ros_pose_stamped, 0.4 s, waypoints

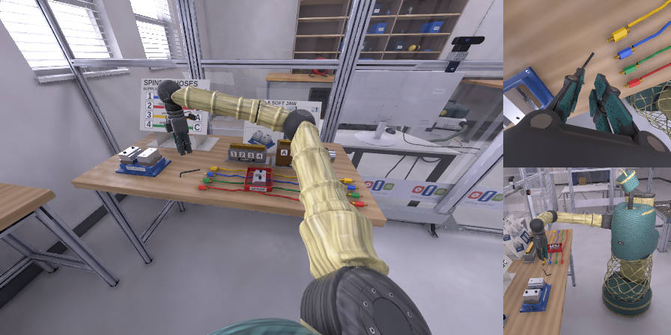R 806 -282 133, 1 -1 -100, -100 9 -1, 20. Base. Head -42 34. Camera 116 -60 480, 62 -55 -56, -67 -74 0
pose: {position: {x: 0.8062, y: -0.2818, z: 0.1329}, orientation: {x: -0.676, y: 0.737, z: -0.007, w: 0.003}}
gripper: {position: 0.0203}
base: {forward: 0.0000, left: 0.0000, turn_left: 0.000}
head: {pan: -0.733, tilt: 0.593}

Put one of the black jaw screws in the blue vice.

pose: {position: {x: 0.7036, y: -0.3509, z: 0.1229}, orientation: {x: -0.828, y: 0.561, z: 0.001, w: -0.002}}
base: {forward: 0.0002, left: 0.0000, turn_left: 0.001}
